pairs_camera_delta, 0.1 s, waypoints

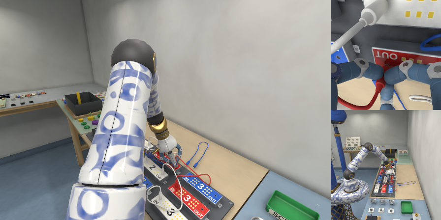R 45 243 720, 36 88 30, -15 -26 95, 6, tips 0 -12 131, 6 3 126, -12 8 131. Base. Camera 538, 1 -93 -37

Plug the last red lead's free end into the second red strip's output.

position x=+0 y=+2 z=+2 rotation rx=-0.1 ry=+0.0 rz=-0.2 grip=-6 thumb thumb_x=+0 thumb_y=+13 thumb_z=-10 index index_x=-5 index_y=-3 index_z=-2 middle middle_x=+14 middle_y=-11 middle_z=-12 | base forward=+0 left=+1 turn_left=+0.0
